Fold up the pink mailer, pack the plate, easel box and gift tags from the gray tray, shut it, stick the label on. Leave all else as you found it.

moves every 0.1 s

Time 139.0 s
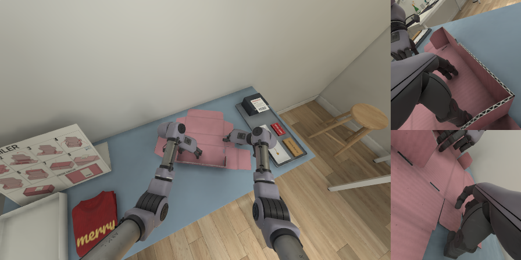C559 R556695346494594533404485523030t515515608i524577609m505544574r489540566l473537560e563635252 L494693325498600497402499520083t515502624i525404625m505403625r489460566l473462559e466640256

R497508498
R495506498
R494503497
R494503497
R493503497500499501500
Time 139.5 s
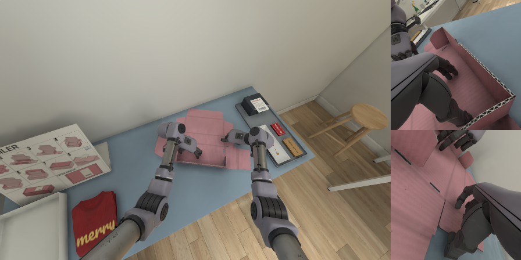C559 R554697347494594534404486523031t515514608i524577609m505544574r489540566l473537560e561635253 L494693325498600497402499520083t515502624i525404625m505404625r489460566l473462559e465640256

R494502496502497507500
R495501495503495514500
R497500495504495517500
R497500495504495516500t501503499 Lm500487502
R496498495503497511500t501504499
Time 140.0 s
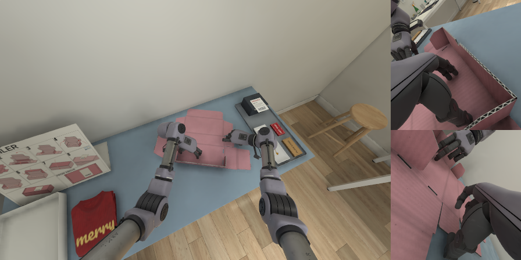C559 R553695347476590537406469516032t515513609i524577609m505544574r489540566l473537560e568631256 L494693325498600497402499520082t515502624i525404625m505406625r489460566l473462559e465640256

R495495496 Lm500486502
R494490497500499503500t501504499
R492486498t501505499
R488484498500499503500
R484483498 Lm500486501
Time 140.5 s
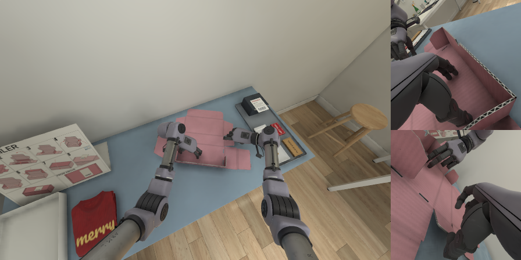C559 R552688347469587538409462513032t515514609i524577609m505544574r489540566l473537560e569633253 L494693325498600497402499520083t515502624i525404625m505405625r489460566l473462559e465640256

R479486499t501505499
R479489499501500502500 Lm500486501
R479493499501499503500
R478498498501499502500t501501500 Lm500488502
R479503499501500501500 Lm500489502
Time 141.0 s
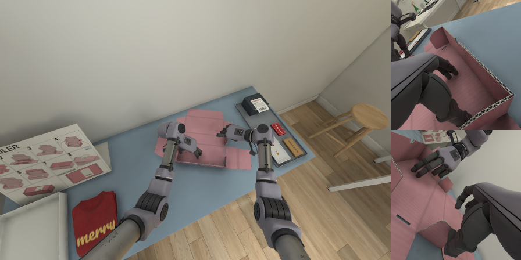C559 R541682348466585540410458512028t516518608i524577609m505544574r489540566l473537560e563635252 L493693325498600497402499520084t515502624i525404625m505403624r489460566l473462559e465640256

R479508498501500501500t501500500
R481510498502499502500t500499500
R483512498 Lm500490502
R485513499501500501500t500498501 Lm500490503
R488514498501500501500
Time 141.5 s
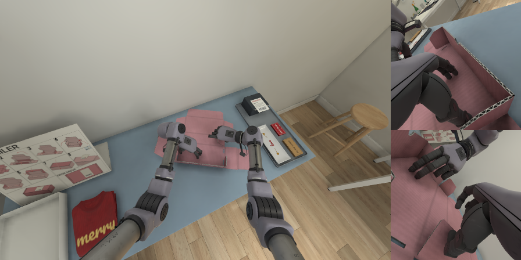C559 R530687349464583542411456510029t516517608i524577609m505544574r489540566l473537560e557635253 L493693325498600497402499520084t515502624i525404625m505403625r489460566l473462559e466640256

R491514497
R495512497
R497508497t500499500
R501501497
R509483496499500499500
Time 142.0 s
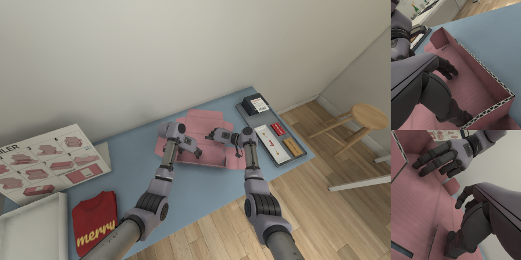C559 R527691349463583542411455509030t516515608i524577609m505544574r489540566l473537560e556633255 L494693325498600497402499520083t515502624i525404625m505404625r489460566l473462559e466640256

R518467495498500498500
R527465489496500497500
R532474483494500496500
R535489475492499495500
R538501470491498494500
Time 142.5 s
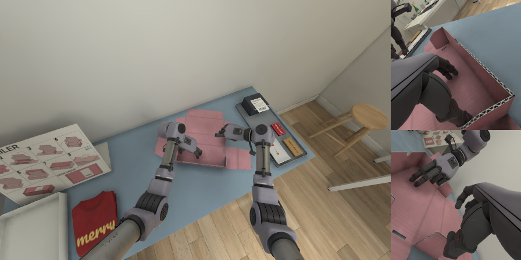C559 R541676343469588535408462513031t516515608i524577609m505544574r489540566l473537560e562638248 L494693325498600497402499520083t515502624i525404625m505404625r489460566l473462559e465640256

R539507468490497494500
R539507469490498494500 Lm500489502
R539508469490498493500
R538509468490497493500
R536514471491498493500
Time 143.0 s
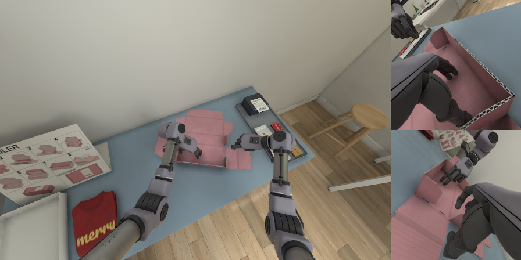C559 R562680326479596517404477514031t516515608i524577609m505544574r489540566l473537560e574640241 L494693325498600497402499520083t515502624i525404625m505403625r489460566l473462559e465640256

R533522475492499493500
R523534483494499493500
R514542490497500493500
R505528496499500496500
hold
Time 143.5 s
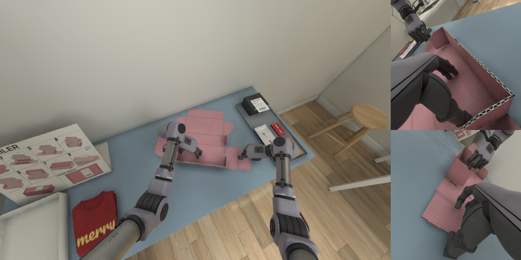C559 R573695319489599509402488515031t516515608i524577609m505544574r489540566l473537560e576640240 L493693325498600497402499520083t515502624i525404625m505403625r489460566l473462559e466640256

hold
R501501496500500499500
R501501496
hold
hold
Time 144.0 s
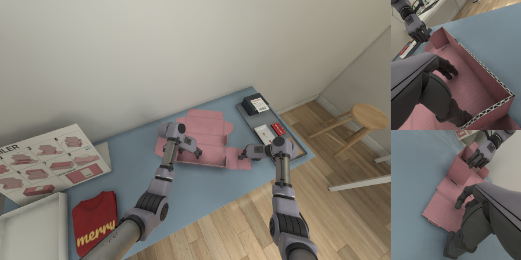C559 R573696320491599509402489514031t516515608i524577609m505544574r489540566l473537560e576640240 L494693325498600497402499520083t515502624i525404625m505403625r489460566l473462559e465640256

R501505496
R500509496
R497507496
R494504497
R492504497
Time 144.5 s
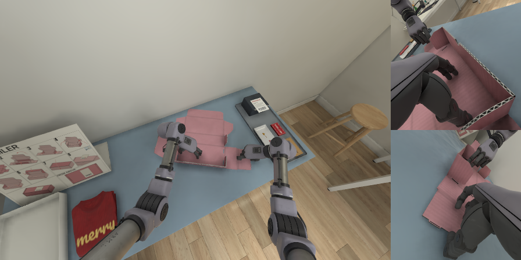C559 R572697320491599509402490514031t516514608i524577609m505544574r489540566l473537560e575640240 L494693325498600497402499520083t515502624i525404625m505404625r489460566l473462559e465640256

R493504497500501502500t499501500
R494503496501501507500 Lm500487501
R495501496502499513500
R495500496502498516500
R495499496502499516500t500504499 Lm500485502
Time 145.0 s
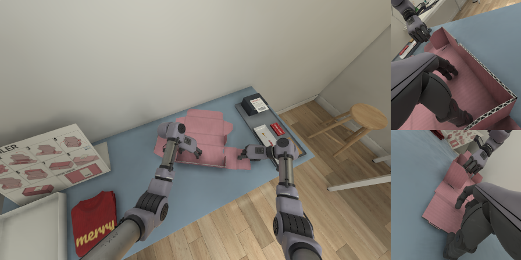C559 R572696320478597511404477514032t515513609i524577609m505544574r489540566l473537560e579639240 L494693325498600497402499520082t515502624i525404625m505405625r489460566l473462559e465640256

R495498496502500511500 Lm500485502
R494497497
R493493497t500505498
R493488497t500506498 L498517490
R490480498
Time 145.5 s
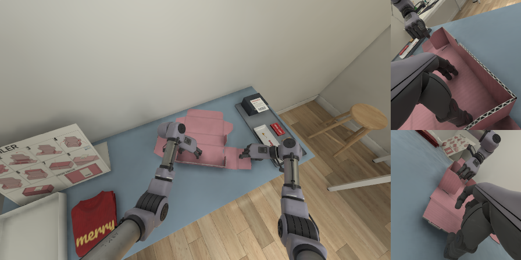C559 R571690319470595513406468513031t515514609i524577609m505544574r489540566l473537560e582638239 L494693325498600497402499520083t515502624i525404625m505405625r489460566l473462559e465640256

R486474498501501502500t501506498
R483472498502503502500
R481473497502504501500
R479476497502504501500
R475478497503505501500t501501500
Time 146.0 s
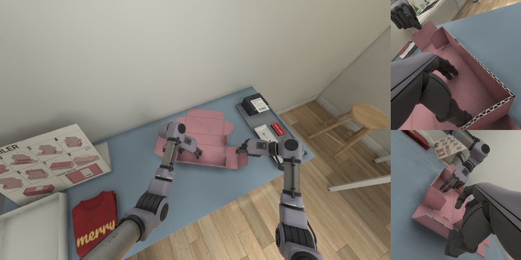C559 R562675320470594519407467518028t515518607i524577609m505544574r489540566l473537560e580642233 L494693325498600497402499520083t515502624i525404625m505404625r489460566l473462559e466640256

R472481497504507501500
R471484498504507501500t502500500
R467488499503505501500
R464490500502503501500t502500501
R464494500t501499501
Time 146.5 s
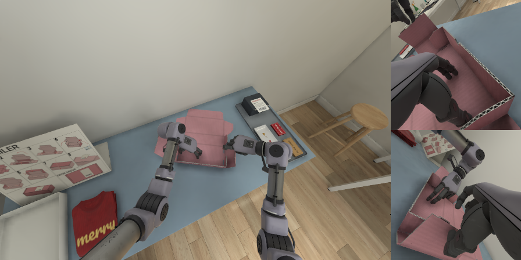C559 R544667322471592527410464524029t516517608i524577609m505544574r489540566l473537560e566648228 L493693325498600497402499520084t515502624i525404625m505403625r489460566l473462559e466640256

R467499500t500499501
R472502500
R478502500 Lm500488502
R487496499t500499500
R494489498
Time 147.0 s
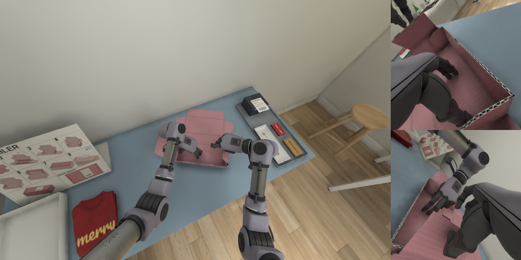C559 R532665323471592527410464524030t516516608i524577609m505544574r489540566l473537560e551648231 L493693325498600497402499520084t515502624i525404625m505403625r489460566l473462559e466640256

R502484497
R506484496t499499500
R506489496t499499501 Lm500489502
hold
Rt500501500
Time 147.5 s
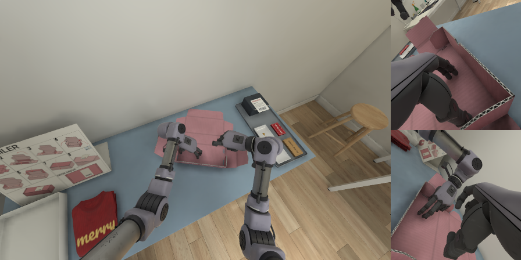C559 R533659323471592527410464524031t515515609i524577609m505544574r489540566l473537560e552647232 L494693325498600497402499520083t515502624i525404625m505403625r489460566l473462559e466640256

hold
hold
Rt500498503i500503505m500500504
Rt500492511i501512513m500502521
Rt500481515i502522515m500523543 Lm500489502
Rt500476510i502520509m500555544
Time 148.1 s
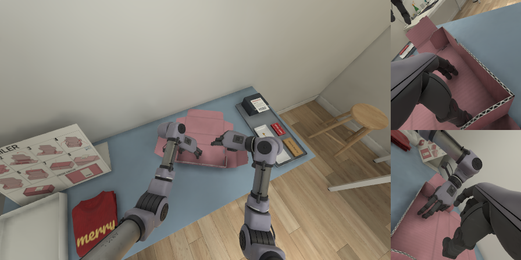C559 R533659323471592527410464524047t515507620i525591623m505546597r489540566l473537560e552647232 L494693325498600497402499520083t515502624i525404625m505403625r489460566l473462559e466640256

Ri501514501m500553528 Lm500490502
Rt500491500m500537509
Rm500518500
Rt500498500
Ri500501500 Lm500490503
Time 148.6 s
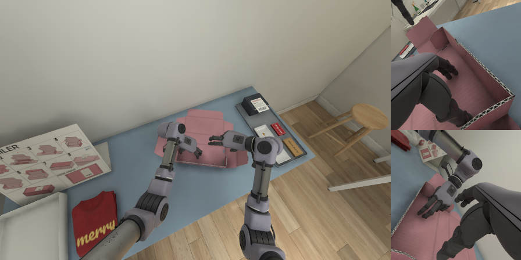C559 R533659323471592527410464524096t515488623i526605624m505606625r489540566l473537560e552647232 L494693325498600497402499520083t515502624i525404625m505403625r489460566l473462559e466640255

R502502499499500499500t500501500i499493501m500498500
R506504508499499496500t500505501i499490501m500493500
R510506518500497493500t500508501i499487501m500490500
R512507522500496492500t500511501i499489500m500490500
R513508523500496492500t500512501i499489500m500490500
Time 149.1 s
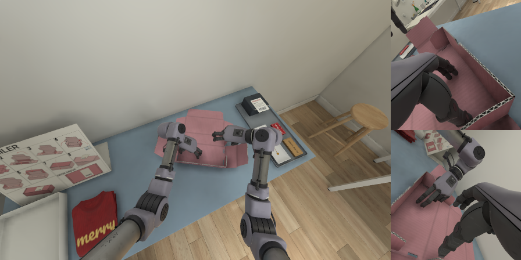C559 R537662332479594526406473520079t515498626i524590625m505595625r489540566l473537560e553643240 L494693325498600497402499520083t515502624i525404625m505404625r489460566l473462559e466640255

R512508522500496492500i499490500m500489500 Lm500489502
R512509523500496491500t500505499i499490500m500489500
R511509522500496491500t500506499i499489500m500489500
R511511521499496491500t500509499i499489500m500489500
R510512515499497493500t500510500i499489500m500489500
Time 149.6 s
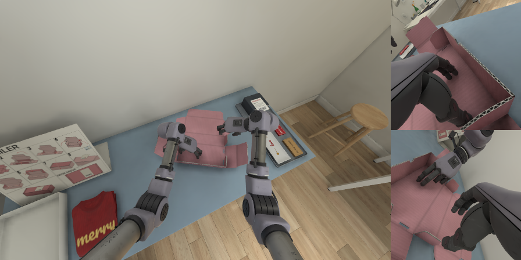C559 R544667345492597524401489512050t515510624i523573625m505578625r489540566l473537560e555633255 L494693325498600497402499520083t515502624i525404625m505404625r489460566l473462559e466640255

R508514511498498495500t500511500i499490500m500489500
R506515507498499497500t500511500i500496500m500489500
R504515505498499498500t500511500i500496500m500495500
R503516501497499499500t500510500m500495500
R502515499497500500500t500502499i500497499m500498499l500500499
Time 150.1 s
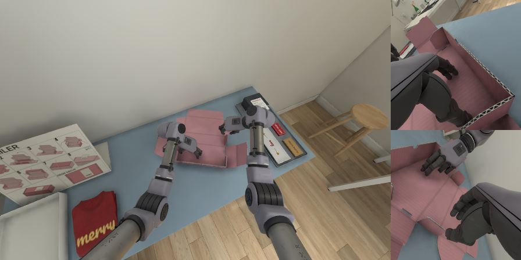C559 R546674350495598520401493510026t515525624i522565625m505566625r489540566l473537560e556626263 L494693325498600497402499520083t515502624i525404625m505404625r489460566l473462559e466640255

R502515498497501500500t501513497i499492498m500491497r500500498l500500498
R501516498497500500500t500501500i500501500m500499500r500499500l500500499
R501516498497500500500t499501501i500502501m500501501r500500501l500500501 Lm500489501
R501516497497500500500t500503499i500499500m500499500r500501500l500500501
R501516497497500500500t501516495i499492498m500493497r500500497l500500498
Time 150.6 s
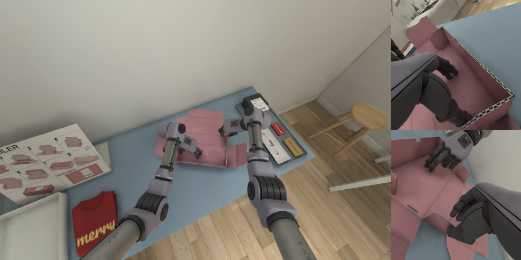C559 R546682350494599514401493511015t515532623i522561625m505562624r489540566l473537559e557621266 L494693325498600497402499520083t515502624i525404625m505403624r489460566l473462559e466640255

R501514498497500500500t500499501i500502501m500501501r500499500l500500501 Lm500489502
R501509497i500505501r500500501l500500501
Rm500506502
hold
R501502497t500499500
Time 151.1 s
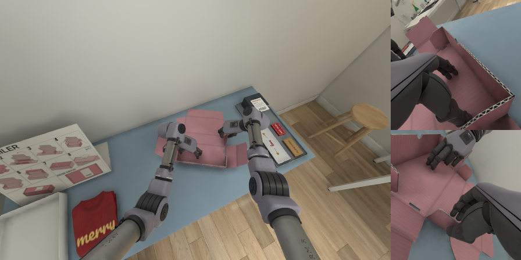C559 R546685350494599512401493511020t515529625i522564625m505564625r489540566l473537560e557617269 L494693325498600497402499520084t515502624i525404625m505403624r489460566l473462559e466640256

hold
Lm500490503
Rt500503500i500499500m500499500
Rt500506500i500496500m500495500
hold
Rt500505500i500496500m500495500
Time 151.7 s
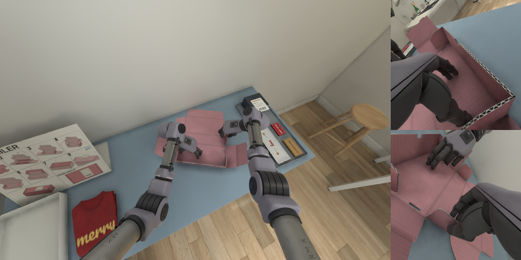C559 R546685350494599512401493511013t515534625i522561625m505561625r489540566l473537560e557617269 L494693325498600497402499520083t515502624i525404625m505404625r489460566l473462559e466640256

Rt500505500i500496500m500495500
Rt500505500i500496500m500495500
Rt500505500i500495500m500495500
Rt500505500i500495500m500495500
Rt500500499i500495500m500499500
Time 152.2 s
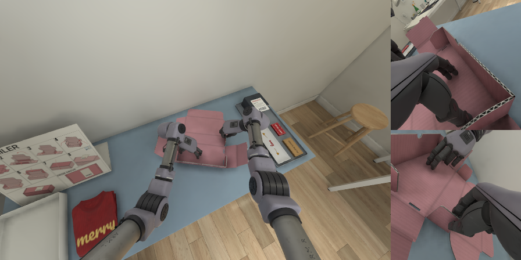C559 R546685350494599512401493511001t515539625i521555625m505555626r489540566l473537560e557617269 L494693325498600497402499520083t515502624i525404625m505404625r489460566l473462559e466640256

Rt500504499i500499500m500499499
Rt502517494i500494497m500493496r500500499l500500498
Rt504529487i499489494m500487493r500500497
Rt505536481i499484492m500483490l500500497
Rt505534482r500500497 Lm500489502
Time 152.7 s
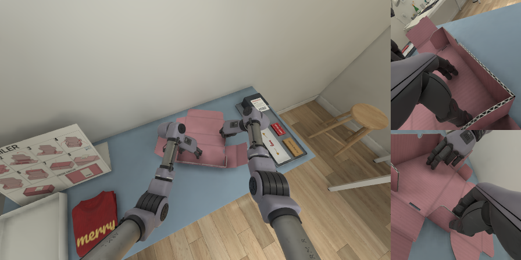C559 R546685350495599512401493511000t515542624i521554625m505554625r489540564l473538558e557617269 L494693325498600497402499520083t515502624i525404625m505404625r489460566l473462559e466640256

R500499494505500500500i499483492r500500497l500500498 L499517492
R500497490511500499500l500500498 L500517494
R499496488515500498500r500500497l500500498 L500517495
R499496487517500498500
R499496485518500498500r500501497l500501498
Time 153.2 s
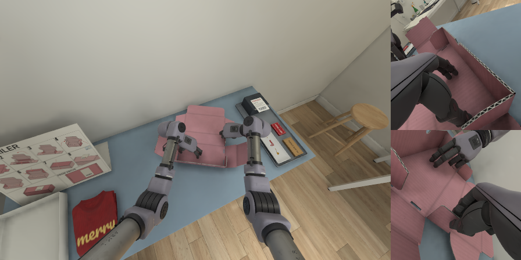C559 R545683347497595533401493510000t514542624i521554625m505554625r489540559l473537555e554633255 L494693326498600496402499522084t515502624i525404625m505403625r489460566l473462559e465639257

R500497484519500498500
R499498483519500498500
R499500483519500498500t507533482r500501498l500501498
R499502483518500498500
R499503483515500498500
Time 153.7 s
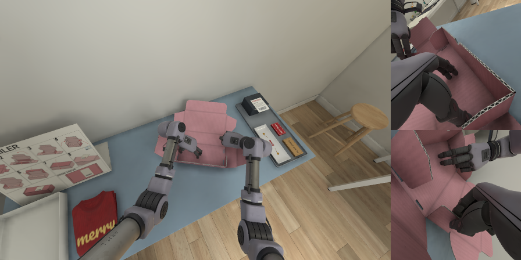C559 R545681342500579561401494508000t514542624i521554625m505554625r488542557l473539552e550646234 L494693326498600496402499522084t515502624i525404625m505403625r489460566l473462559e465639257

R499504482510499498500 Lm500490503
R499506482504499499500m500482490r500501500l500501499
R498508480 Lm500491503
R498511478
R498514477 L500517494
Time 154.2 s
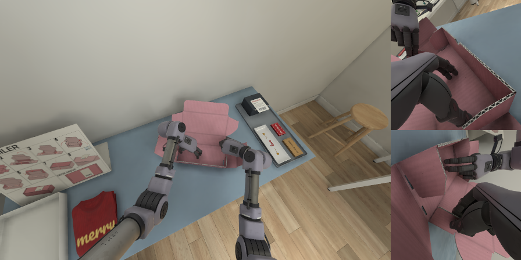C559 R544681335502569572400495507000t513542624i521554625m505554625r488543556l472540551e548650223 L494693326498600496403499522083t515502624i525404625m505404625r489460566l473462559e465639257

R498515478 L500517494499498507500
R499516480
R499517482 Lm500490502
R499517486t511533483m500483491
R500517491
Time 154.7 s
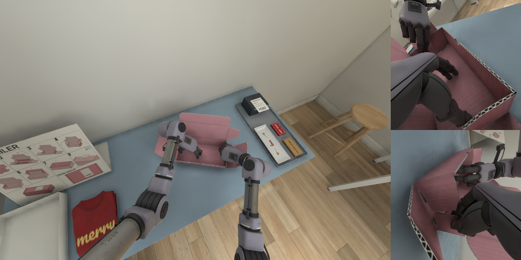C559 R543684328502569572400495507000t512542624i521555625m505554625r488543556l472540551e547652216 L494693326498600496403499522083t515502624i525404625m505404625r489460566l473462559e465639257

R501516495
Rt507533482i499483492m500484491
hold
R501511498498500500500
hold
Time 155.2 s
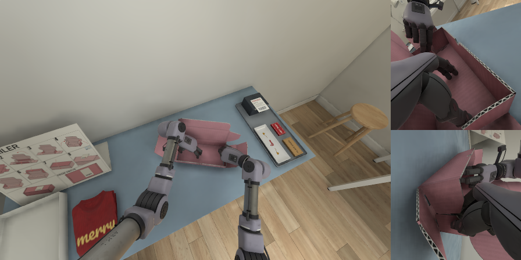C559 R543686327502569572400495507000t512543624i521555625m505554624r488543556l472540551e547652215 L494693326498600496402499522083t515502624i525404625m505404625r489460566l473462559e465639257

hold
hold
L499495496500499502500t500496500i500502500m500499502
L497473498500499497500t500493500i499506500m500505501
L493460501501496495500t500493501i499509500m500508499
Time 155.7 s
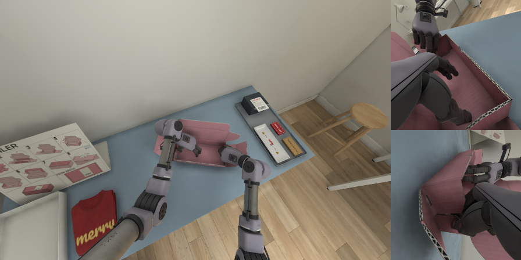C559 R543686327501569573400495507000t511543624i521555625m505554624r488543556l472540551e547652215 L493685326503600497402504521076t515498624i525408625m505405626r489460566l473462559e464640257

R500509501 L486462502500492494500t500493501i500505500m500507499
R500504500 L482476499497488494500t500495500i500505500m500504499
R500499500 L479486498496485494500m500504500
R500500500 L477490498495484494500m500505500
L476491497495483494500t500498500i500502500m500502500
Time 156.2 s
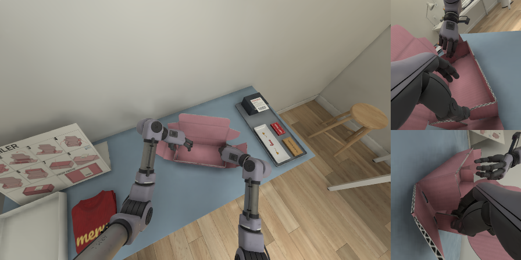C559 R543684327501569572400495507000t512543624i521555625m505554625r488543556l472540551e547652216 L483674325516599494401515494063t515492624i524414625m505412625r489460566l473462559e451645252

L476492497495484494500t500491500i500505500m500504499r500500498l500500498
L476492497495484494500t499500500i500501500m500502500r500500501l500500501
L476492497496484494500i500499500r500500501l500500501
L477493497496484494500t500505500r500500501l500500501
L477494497495483493500
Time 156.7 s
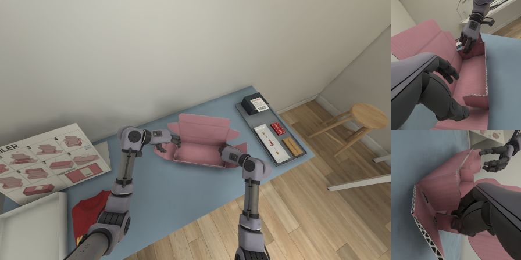C559 R543685327501570572400495507000t512543624i521555625m505555625r488543556l472540551e547652216 L471669324529595493411524463061t515491624i524415625m505415625r489460566l473462560e432648244

L476495497495483493500
L479497497497484494500
L483499497498484493500
L485500496498484493500
L485501496498483493500
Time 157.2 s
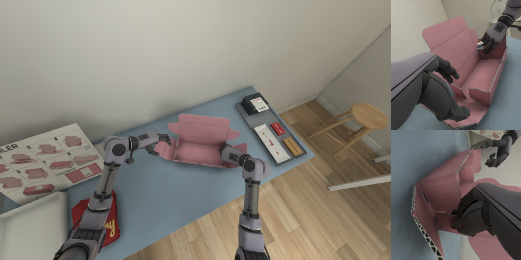C559 R543685327501570572400495507000t512543624i521555625m505554625r488543556l472540551e547652216 L461667323543590499430532436061t515491624i524415625m505415625r489460566l473462560e414647232

L484502497498483493500
L484502497498483493500
L485501497499483493500
L486502496499484493500
L485502496498484493500
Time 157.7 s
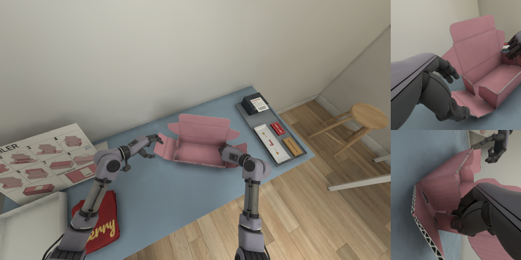C559 R543685327501570572400495507000t512543624i521555625m505555625r488543556l472540551e547652216 L453667322553584511459537417061t515491624i524415625m505415625r489460566l473462560e403644218

L485502496498483493500
L486503497499483493500
L485505497499484493500
L480512498499488495500
L476519499499492497500
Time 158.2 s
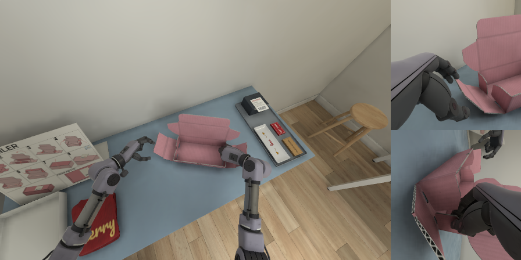C559 R543685327501570572400495507000t512543624i521555625m505555625r488543556l472540551e547652216 L444671321558578524487538408061t515491624i524415625m505415625r489460566l473462560e399642208

L483514500
L495505500
R500504499
hold
hold
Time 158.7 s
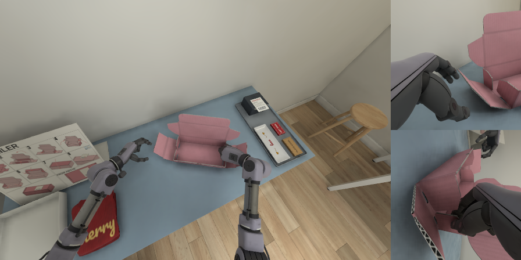C559 R543685327502570572400495507000t512543624i521555625m505554625r488543556l472540551e547652216 L441673321558578525489538408061t515491624i524415625m505415625r489460566l473462560e397640207

hold
L500500500
L501500501
Rt507532483i499484493m500482490
hold
L500500499
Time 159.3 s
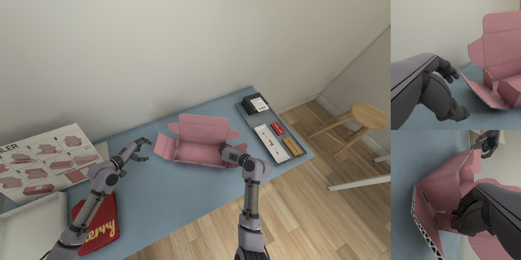C559 R543685327502570572400495507000t512543624i521555625m505554625r488543556l472540551e547652216 L441673322558578525489538408061t515491624i524415625m505415625r489460566l473462560e397641207

hold
L500503499
L500519500499500500500
L502533501
L513523499498501500500
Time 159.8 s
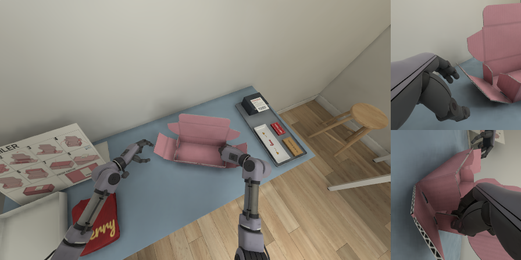C559 R543685327502570572400495507000t512543624i521555625m505554625r488543556l472540551e547652216 L442681322558578524489537408061t515491624i524415625m505415625r489460566l473462560e401643208

L523505497
L527492496500500501500
L528485495502500500500
L528485495
L530489495
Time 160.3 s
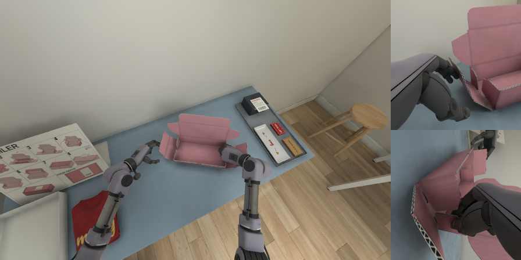C559 R543685327502570572400495507000t512543624i521555625m505554625r488543556l472540551e547652216 L456678320558578524488537408061t515491624i524415625m505415625r489460566l473462560e416649205

R500508498 L533493496
R500510497 L532497496
R500510497 L532501495
L530504496
L521504500
